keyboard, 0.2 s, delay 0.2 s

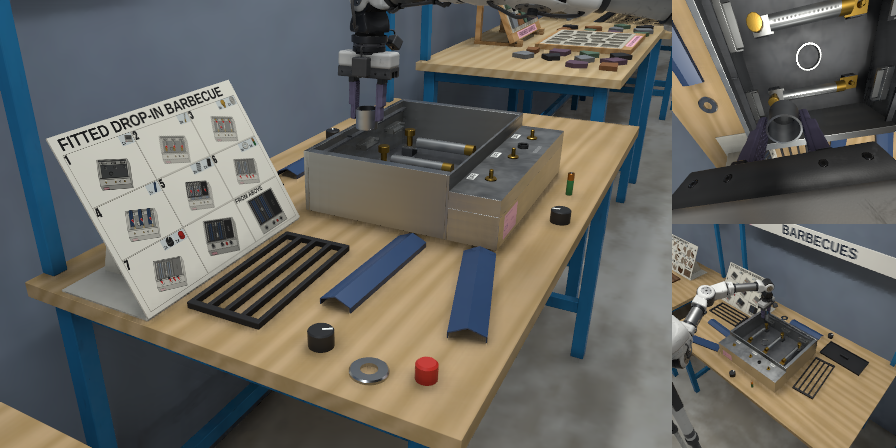R 55 354 1295, -3 100 -7, 89 0 -46, 43. Base. Camera 543, -1 42 91, 100 2 0

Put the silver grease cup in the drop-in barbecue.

> d24 f3 w2 q18 x10
